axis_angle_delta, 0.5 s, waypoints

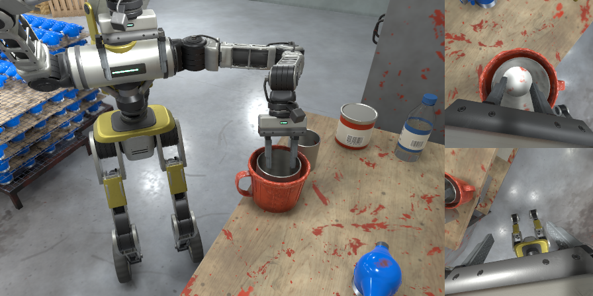R 341 20 347, 0 0 -100, 0 -100 0, 110. L 495 325 121, 38 -11 -92, -30 -96 0, 49. Camera 1076 -15 676, -75 24 -61, 31 95 0

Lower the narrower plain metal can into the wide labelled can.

right position: 0.0 0.0 0.0
left position: -3.8 4.3 4.6; rotation: -0.01 -0.04 1.00 12.3; gripper: 2.0
